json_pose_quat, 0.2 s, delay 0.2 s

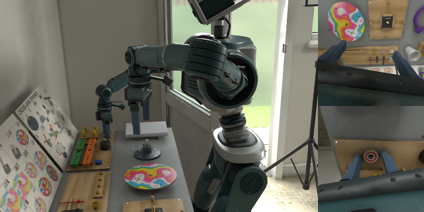R 488 -354 843, 2 0 -100, -26 97 -1, 47. L 318 229 1108, 0 0 -100, 27 96 0, 110. Base. Camera 321 1279 1507, -5 -95 -31, -100 7 -3
{"right": {"position": [0.488, -0.354, 0.843], "rotation": [0.008, -0.131, 0.991, -0.002], "gripper": 0.047}, "left": {"position": [0.318, 0.229, 1.108], "rotation": [0.000, -0.134, -0.991, 0.001], "gripper": 0.110}, "base": [0.000, 0.000, 0.000]}

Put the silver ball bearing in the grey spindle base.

{"right": {"position": [0.488, -0.354, 0.841], "rotation": [0.008, -0.131, 0.991, 0.002], "gripper": 0.007}}
